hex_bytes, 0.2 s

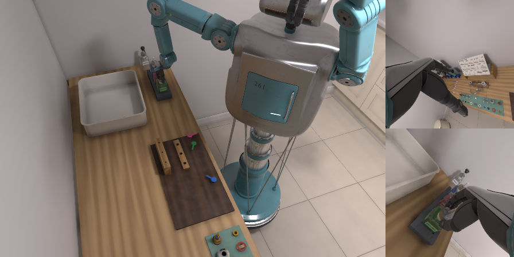R -182 1008 1281, 0 100 0, -43 0 90, 35, tips 16 22 124, 24 72 125, 7 72 125. L 214 266 556, -9 98 -16, 46 19 87, 96, tips 15 12 123, 21 -106 124, 4 -106 125. Base. Camera 1133, 0 75 66, 100 0 0

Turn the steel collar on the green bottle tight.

805800801801800839B4980181C8008007D38008007DC800800800800800800800000800800800800800800800800800800800800
